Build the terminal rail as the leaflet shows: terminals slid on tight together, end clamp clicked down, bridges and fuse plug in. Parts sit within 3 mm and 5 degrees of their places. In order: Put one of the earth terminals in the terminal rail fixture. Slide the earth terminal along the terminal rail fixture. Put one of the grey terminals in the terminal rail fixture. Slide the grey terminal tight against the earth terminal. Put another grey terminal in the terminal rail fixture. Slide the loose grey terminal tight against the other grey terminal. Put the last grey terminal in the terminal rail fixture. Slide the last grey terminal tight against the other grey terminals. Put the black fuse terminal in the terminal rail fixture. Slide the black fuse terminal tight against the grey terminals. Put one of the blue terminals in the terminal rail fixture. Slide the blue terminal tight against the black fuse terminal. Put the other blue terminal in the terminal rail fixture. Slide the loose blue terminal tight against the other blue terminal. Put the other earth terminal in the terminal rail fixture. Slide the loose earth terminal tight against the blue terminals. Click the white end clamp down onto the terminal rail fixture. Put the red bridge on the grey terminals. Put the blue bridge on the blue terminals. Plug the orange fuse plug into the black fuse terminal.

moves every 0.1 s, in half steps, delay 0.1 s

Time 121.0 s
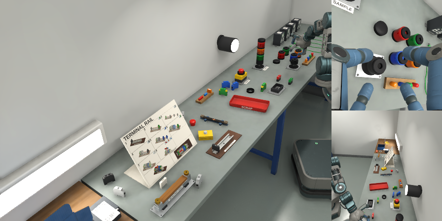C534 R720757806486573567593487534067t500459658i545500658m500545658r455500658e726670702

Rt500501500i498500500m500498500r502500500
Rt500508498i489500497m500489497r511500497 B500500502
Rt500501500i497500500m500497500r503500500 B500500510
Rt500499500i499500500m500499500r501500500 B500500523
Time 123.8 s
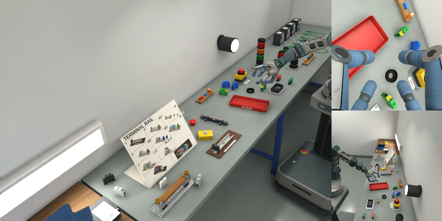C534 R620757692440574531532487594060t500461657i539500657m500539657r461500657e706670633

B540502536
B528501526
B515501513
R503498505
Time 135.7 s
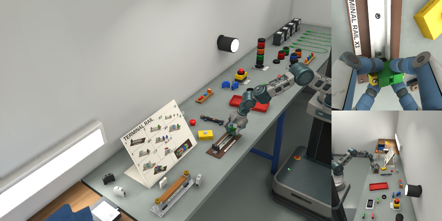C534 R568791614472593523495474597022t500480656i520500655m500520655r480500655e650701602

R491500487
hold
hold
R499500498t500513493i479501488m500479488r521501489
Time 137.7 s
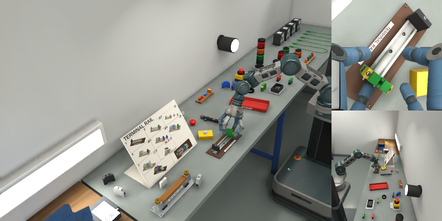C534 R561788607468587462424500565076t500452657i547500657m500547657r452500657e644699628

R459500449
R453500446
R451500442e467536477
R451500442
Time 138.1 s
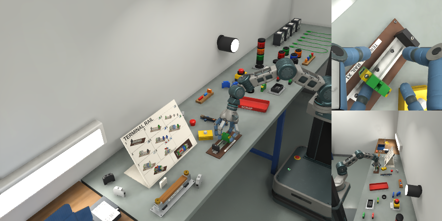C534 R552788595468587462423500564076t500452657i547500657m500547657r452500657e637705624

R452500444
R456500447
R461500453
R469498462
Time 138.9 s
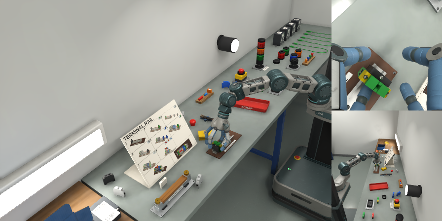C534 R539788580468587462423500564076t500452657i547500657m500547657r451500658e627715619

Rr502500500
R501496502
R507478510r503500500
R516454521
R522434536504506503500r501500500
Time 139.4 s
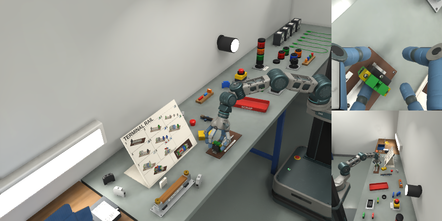C534 R540785582468587462423500564076t500452657i547500657m500547657r453500658e629711620

R524428553509514504500
R522434567513522507500e562442489
R517444584517528507500
R511456594519530506500
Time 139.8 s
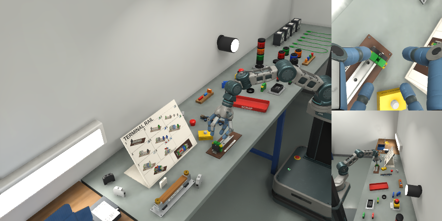C534 R545771594460587472432493573076t500452657i547500657m500547657r453500658e641699619

R505464599521530505500r499500500
R503470603521530505500
R503472603522530502500
R502472601522530502500
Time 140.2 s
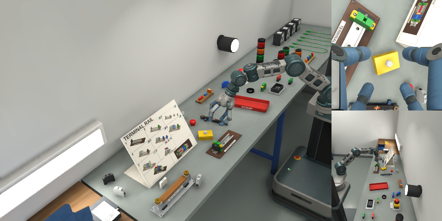C534 R546763616453588493449479584076t500452657i547500657m500547657r453500658e648693619

R501472599522530502500
R502474585519528501500
R503476564515522499500
R501486536509512500500
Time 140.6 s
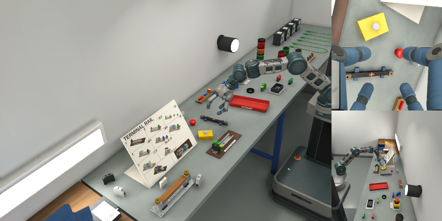C534 R546757635452587514467467588076t500452657i547500657m500547657r452500658e648692619

R500496513
hold
hold
hold
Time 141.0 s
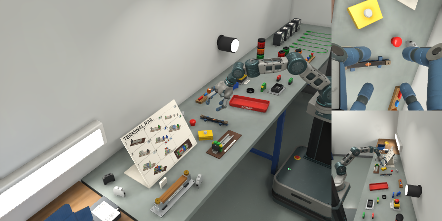C534 R546756638453586518470465589076t500452657i547500657m500547657r452500658e648692619

B503500500
B509500500
B516500500
B522500500
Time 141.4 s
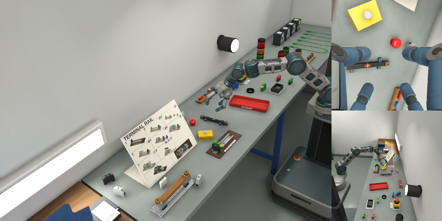C534 R543756634453586518470465589076t500452657i547500657m500547657r452500658e646692616

B527500500
B533500500
B539500500
B544500500
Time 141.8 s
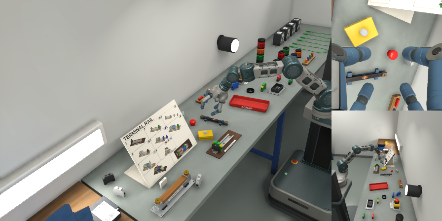C534 R535756624453586518470465589076t500452657i547500657m500547657r452500658e636692605

B549500500
B553500500
B557500500
B561500501
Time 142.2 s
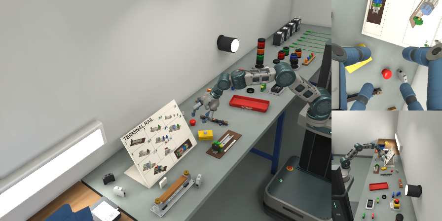C534 R519756606453586518469465589076t500452657i547500657m500547657r452500658e621692587

B564500501
B566500500
B568500500
B570500500
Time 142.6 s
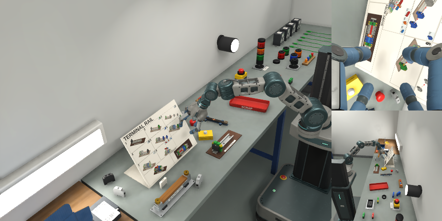C534 R500756584453586518469465589076t500452657i547500657m500547657r452500658e602692564

B571500500
B571500500
B571500501
B570500501
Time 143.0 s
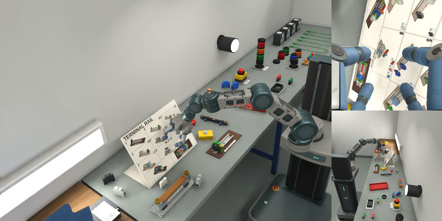C534 R480756559453586518469465589076t500452657i547500657m500547657r452500658e581692540

B568500500
B566500500
B564500500
B561500500
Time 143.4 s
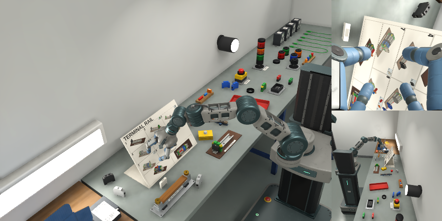C534 R460756536453586518469465589076t500452657i547500657m500547657r452500658e562692517

B558500500
B554500500
B549500501
B545500501
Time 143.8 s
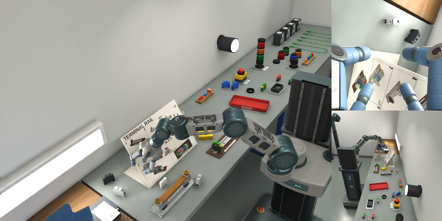C534 R445756517453586518469465588076t500452657i547500657m500547657r452500658e546692498

B540500500
R500500500 B534500500
B528500500
B522500500
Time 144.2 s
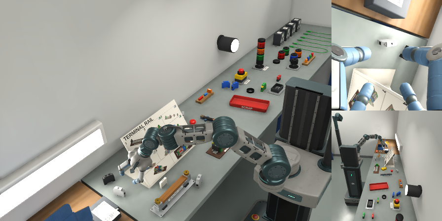C534 R434756504453586518469465588076t500452657i547500657m500547657r452500658e536692486

B516500500
B510500500
hold
hold
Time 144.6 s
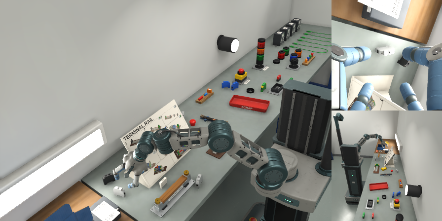C534 R431756501453586518469465588076t500452657i547500657m500547657r452500658e533692482

hold
hold
hold
R489526513t500512500i488500500m500488500r512500500
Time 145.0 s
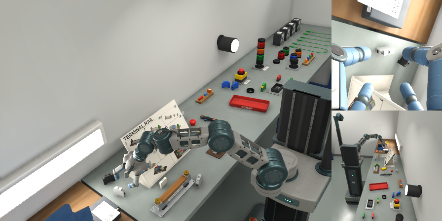C534 R431756501453586518469465588076t500452657i547500657m500547657r452500658e533692482

R478552523
R470570532t500508500i492500500m500492500r508500500
R468572533502500499500t500506498i491500497m500490497r510500497
R468574533t500502500i497500500m500497500r503500500
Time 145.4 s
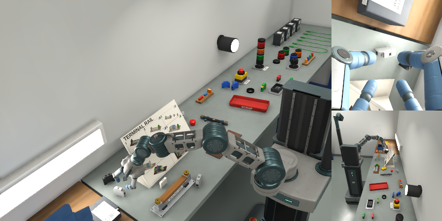C534 R426769507454587518469465588054t500464657i536500657m500536657r464500657e526699486

R467576531t500508497i488500496m500488496r512500496
R468572524t500515495i479500492m500479492r522500492
R469564519t500503499i496500499m500495499r505500499
R471558513t500494503i509500504m500509504r491500504
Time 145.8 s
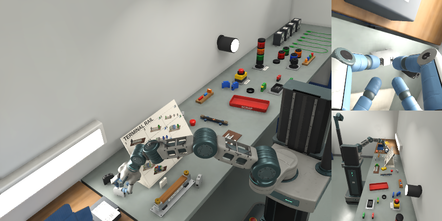C534 R419785513454587518469465588026t500476653i521500652m500520652r480500652e518708491

R474550511r485500505
R478542510m500510503r490500503
R481534508
R488518504i501500500
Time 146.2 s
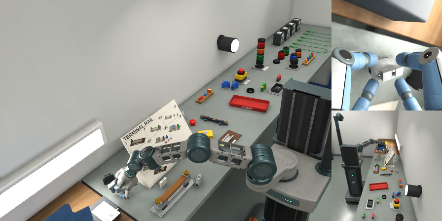C534 R414795515454587518469465588049t500466657i534500658m500534657r466500657e512716494

R496506500
hold
hold
Rt500506500i494500500m500494500r506500500
Rt500512500i488500500m500488500r512500500
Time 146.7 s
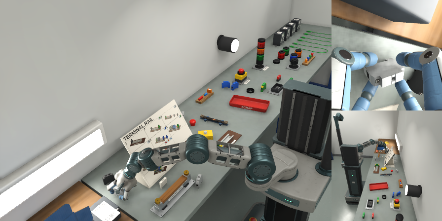C534 R413795515454587518469465588050t500466658i534500657m500534657r466500657e512717494

Ri488500500m500488500r512500500
Rt500503499i495500499m500495499r505500499
Rt500510496i485500494m500485494r515500494
Rt500517491i475500486m500475486r525500486
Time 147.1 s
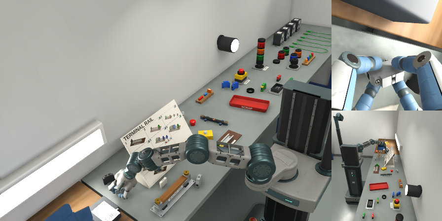C534 R413795515453587518469465588027t500477657i523500657m500523656r477500657e512717494

Rt500521489i469500482m500470482r530500482
hold
Ri472500483
Rt500518491
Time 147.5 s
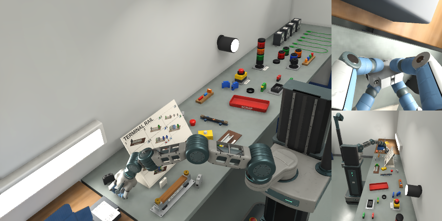C534 R413795515453587518469465588022t500480655i520500656m500520656r480500656e512717494

hold
R503496501
R513476500
R527450499
R538428503e542448489
R542416507500502500500
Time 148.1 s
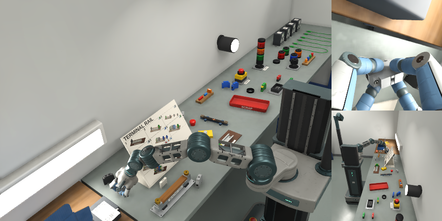C534 R417788515453586518469465588022t500480655i520500656m500520656r480500656e517709492

R546404514
R549398519
R550396526499502498500
R550398530501504497500
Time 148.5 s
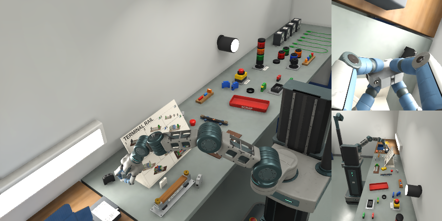C534 R427768518453586519470464589022t500480655i520500656m500520656r480500656e528696492

R553400535501506497500
R554404537
R558406541500504500500
R560408545500506500500
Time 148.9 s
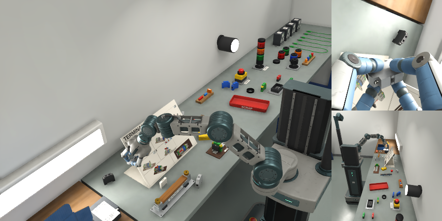C534 R440744527454586520473464589022t500480655i520500656m500520656r480500656e539685493

R562412549499506498500
R564418552499506498500
R567424557
R572426559499504498500
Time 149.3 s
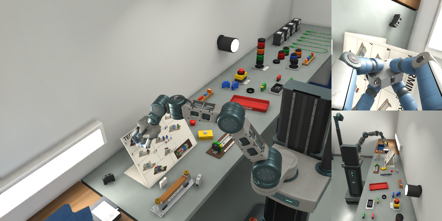C534 R452729536454586522476465590022t500480655i520500656m500520656r480500656e549677495

R574432563499506498500
R575438564502506499500
R579446567502504499500
R582452569499504498500
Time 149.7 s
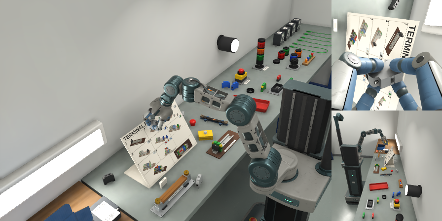C534 R470713551455586524479464591022t500480655i520500656m500520656r480500656e559673498

R584460573499506498500
R586470572499506498500
R588478571500504500500
R590488575500504500500
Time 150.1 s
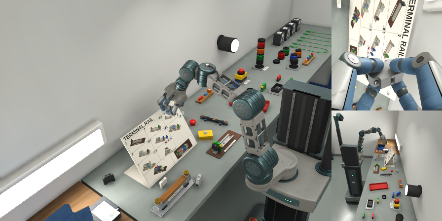C534 R486707564457586525482464592022t500480655i520500656m500520656r480500656e565670502

R591498574497504499500
R590508572497506499500
R590518572
R589526568500504500500e509504534
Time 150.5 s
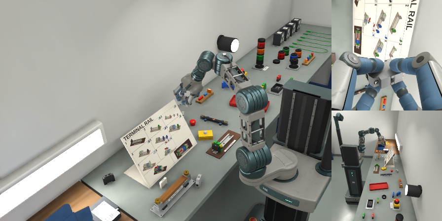C534 R505707579457586527486464592022t500480655i520500656m500520656r480500656e567669508

R589536568500506500500
R590544563499506498500
R587550560499506498500
R581556559
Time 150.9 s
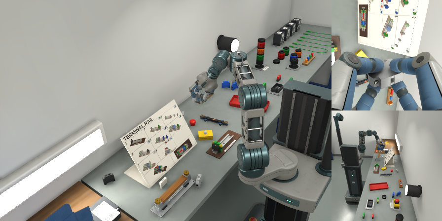C534 R524715593458587528489465593022t500480655i520500656m500520656r480500656e570670514

R581562554502504499500
R579568551502506499500
R576572545499506498500
R573576543499506498500e509504534
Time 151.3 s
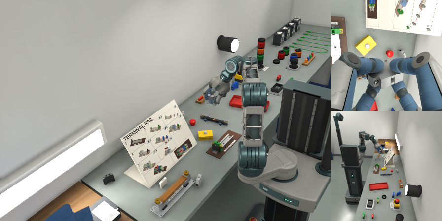C534 R541729605459586529492465593022t500480655i520500656m500520656r480500656e573671520

R570582542500506500500e506502537
R567586537502506499500e508504541
R565590533t500517491i472501483m499472483r528501483e515510544
R562592531499504498500i472501483m499472483r528501483e518512551
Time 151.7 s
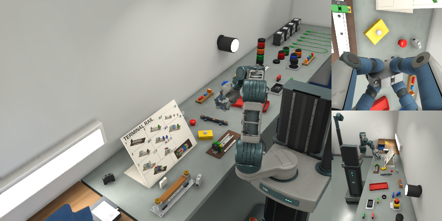C534 R556747613460586531495465593022t500480655i520500656m500520656r480500656e575673529

R558596528499506498500i472501483m499472483r528501483e522516554
R554598525i472501483m499472483r528501483e526522554
R552600520502504499500i472501483m499472483r528501483
R547602516i472501483m499472483r528501483
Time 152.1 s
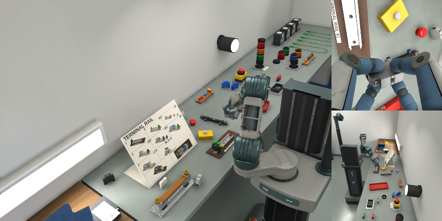C534 R569768619461587531497465594022t500480655i520500656m500520656r480500656e581678542

R535598511500502500500i472501483m499472483r528501483e528528557
R523586506i472501483m499472483r528501483
R505564497i472501483m499472483r528501483
R492542484i472502483m499472483r528502483
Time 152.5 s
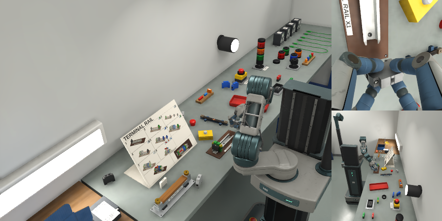C534 R575788622461587532499465594022t500480655i520500656m500520656r480500656e587684552

R490520485i472502483m499472483r528502483
Ri472502483m499472483r528502483
Ri472502483m499472483r528502483
Ri472502483m499472483r528502483
